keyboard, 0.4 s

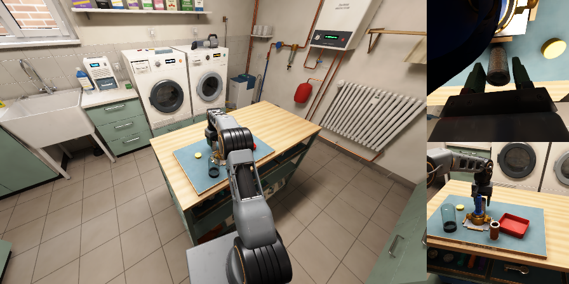R 3 572 663, 0 100 0, -78 0 -62, 52. Camera 656, 0 66 76, 100 0 0

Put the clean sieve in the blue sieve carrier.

> f1 x20
